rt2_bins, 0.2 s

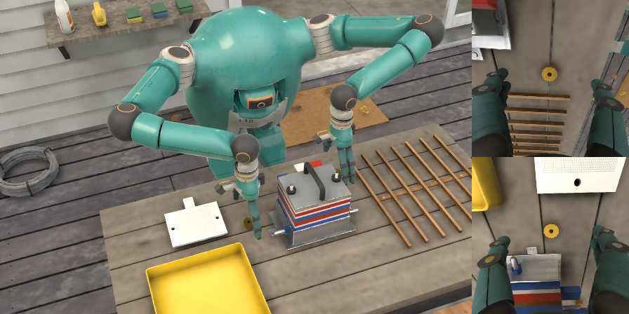R 511 -163 52, -1 0 -100, -100 0 1, 126, tips 0 -75 146, 12 73 147, -12 73 147. L 416 141 49, 1 -1 -100, -100 0 -1, 126, tips 0 75 145, 12 -73 147, -12 -73 147. Base. Camera 1437 -438 1146, -71 19 -68, 31 95 -5

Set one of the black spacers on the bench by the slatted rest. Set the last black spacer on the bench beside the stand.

0 128 128 134 128 128 128 37 128 134 128 128 121 128 128 121 128 128 128 136 128 128 128 38 128 121 128 128 135 128 128 135 128 128 128 128
